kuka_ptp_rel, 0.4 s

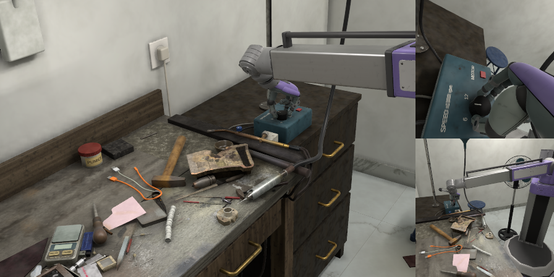R joints 57 80 312 -37 -86 109, 376 -727 40, 3 -8 -100, -94 -34 0, 30, tips 13 22 122, 24 67 123, 5 67 123, -8 28 65, -17 31 57. Torso joints 678. Camera 702 592 669, -6 -88 -46, -99 11 -7

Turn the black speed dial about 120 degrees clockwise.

PTP_REL {A1 1.07, A2 1.67, A3 -3.3, A4 -0.03, A5 -0.69, A6 -1.86}
GRIP(41.9)
SET_thumb({thumb_x 0.8, thumb_y -7.1, thumb_z 0.4})
SET_index({index_x 0.2, index_y 8.9, index_z 0.3})
SET_middle({middle_x 0.6, middle_y 10.1, middle_z 0.7})
SET_ring({ring_x 0.5, ring_y 0.0, ring_z 3.5})
SET_little({little_x -0.5, little_y -0.1, little_z 3.4})
